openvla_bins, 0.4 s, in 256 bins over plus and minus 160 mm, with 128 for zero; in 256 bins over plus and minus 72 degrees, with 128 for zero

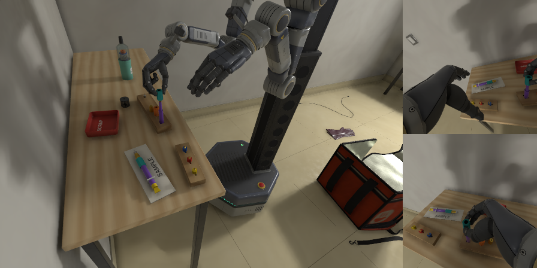R -151 -151 733, 18 98 10, -90 21 -38, 13, tips 15 33 124, 23 62 125, 6 59 125, -10 43 56, -22 42 50. L 14 -137 580, -41 68 60, 64 -26 73, 96, tips 15 12 123, 21 -106 124, 4 -106 125, -13 -107 122, -28 -104 102. Base. Camera 1323, 7 -75 -66

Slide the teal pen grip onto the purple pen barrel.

127 135 134 128 128 128 0 128 128 128 128 128 128 128 128 128 128 128 128 128 128 128 128 128 128 128 128 128 255 128 128 128 128 128 128 128 128 128 128 128 128 128 128 128 128 128 128
